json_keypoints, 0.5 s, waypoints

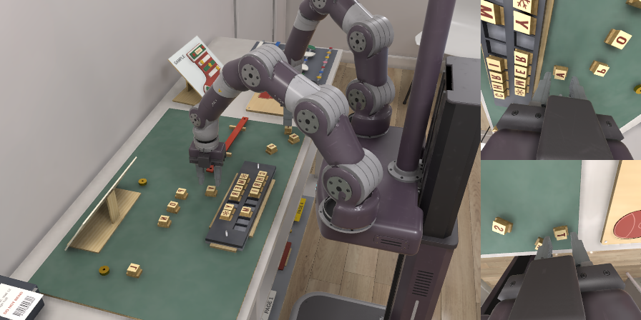R 322 -361 64, 0 0 -100, 11 -99 0, 39. L 466 20 64, 0 -1 -100, 99 11 0, 39. Base. Camera 21 1082 991, 25 -76 -60, -95 -30 -2
{"right": {"points": [321.3, -360.7, 184.2, 318.5, -331.9, 64.1, 325.1, -390.2, 64.3]}, "left": {"points": [466.6, 21.2, 184.0, 495.4, 23.4, 63.9, 437.1, 17.2, 64.1]}, "base": [0.0, 0.0, 0.000]}

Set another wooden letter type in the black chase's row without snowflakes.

{"right": {"points": [321.8, -359.7, 183.5, 319.0, -331.1, 63.3, 325.6, -389.4, 63.7]}, "left": {"points": [466.0, 20.1, 177.1, 494.8, 22.2, 57.0, 436.5, 16.1, 57.3]}, "base": [0.1, 0.0, 0.000]}
